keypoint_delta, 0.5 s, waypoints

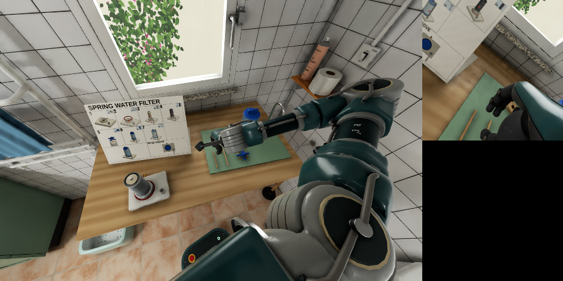R 24 526 349, -1 100 0, -26 0 97, 28, tips 16 26 123, 24 69 125, 6 70 124, -10 40 65, -22 39 59. Base. Head -31 53. Camera 654, 0 80 60, 100 0 0

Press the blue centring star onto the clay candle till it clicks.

R643536534503500495499500505t499496501i501502501m500502501r500500501l500500501 B500500500
